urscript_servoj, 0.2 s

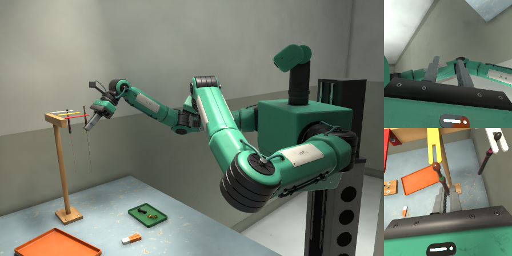R joints 84 23 -47 65 -115 76 -1, 849 -153 337, 61 40 -68, 55 -83 0, 8. L joints 92 34 -61 119 -72 70 149, 437 -20 346, 0 -71 -70, 86 -35 36, 35. Torso joints 526. Base. Camera 608 962 562, -15 -96 -22, -99 16 -3
servoj([1.4747, 0.3949, -0.8175, 1.1390, -2.0060, 1.3346, -0.0125]) # right
rq_move(237) # right
servoj([1.6139, 0.5925, -1.0569, 2.0787, -1.2561, 1.2244, 2.6089]) # left
rq_move(175) # left
set_torso([0.526])
set_base([0.000, 0.000, 0.0000])

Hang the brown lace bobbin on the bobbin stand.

servoj([1.4705, 0.3740, -0.8232, 1.1167, -2.0163, 1.3109, -0.0082]) # right
rq_move(255) # right
set_base([0.000, 0.000, 0.0001])
